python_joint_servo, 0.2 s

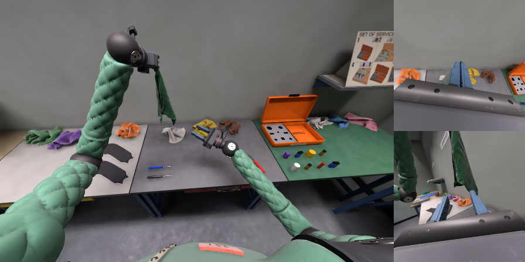R joints 6 28 -24 120 102 -23 -66, 669 -49 1074, 52 82 21, 84 -54 0, 50. L joints 52 24 -26 124 28 -99 30, 792 130 1373, 83 -20 -52, -24 -97 0, 2. Torso joints 819. Base. Head -5 44. Camera 144 -8 1581, 71 -6 -70, -9 -100 0
right.servo_j([0.098, 0.487, -0.416, 2.092, 1.784, -0.397, -1.159])
right.gripper.move(0.050)
left.servo_j([0.907, 0.415, -0.451, 2.164, 0.497, -1.736, 0.527])
left.gripper.move(0.002)
torso.move(0.819)
base.move(0.000, 0.000, 0.000)
head.move(-0.088, 0.767)

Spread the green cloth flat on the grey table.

right.servo_j([0.108, 0.468, -0.445, 2.084, 1.728, -0.357, -1.133])
left.servo_j([0.912, 0.413, -0.474, 2.157, 0.408, -1.766, 0.581])
left.gripper.move(0.000)
